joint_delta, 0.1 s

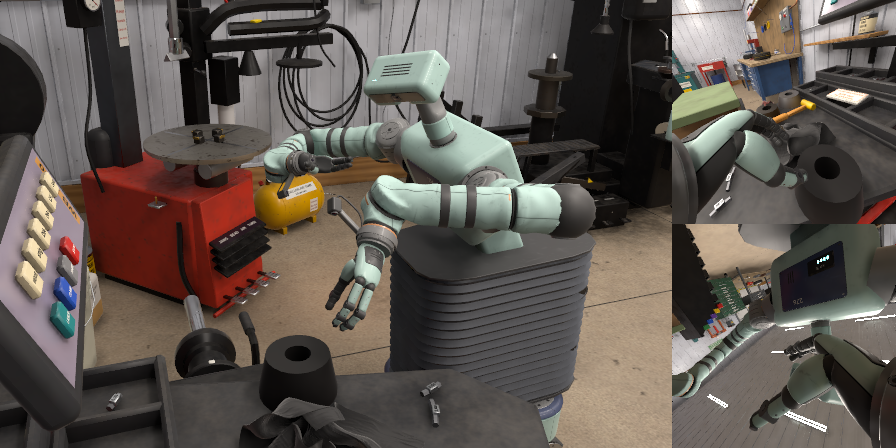R joints 77 69 -47 120 -9 64 -38, 440 -28 941, 13 91 39, -99 15 -2, 81, tips 13 -10 103, 18 89 104, 3 90 105. L joints 75 113 -41 111 -151 93 -80, 609 517 897, 60 2 -80, -9 -99 -9, 46, tips 13 -10 105, 18 -69 105, 4 -69 105. Torso joints 39. Camera 878 1278 1403, -30 -86 -41, -95 33 1

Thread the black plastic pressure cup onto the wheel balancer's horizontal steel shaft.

R496496499497510498505500t500500500i500500500m500500500 L495489498490493495502501t500500500i500500500m500499500
